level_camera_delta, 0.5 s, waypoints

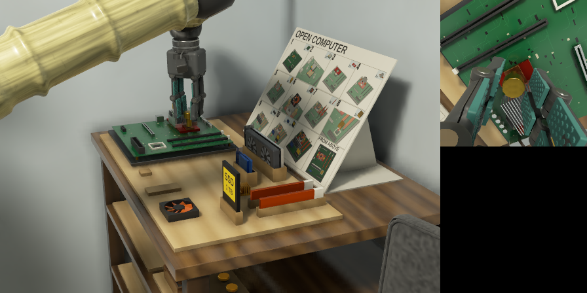R -82 450 1480, 1 100 0, -92 1 40, 32. Camera 544, 0 35 94, 100 1 0

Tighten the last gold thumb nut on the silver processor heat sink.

R500500500500499500471
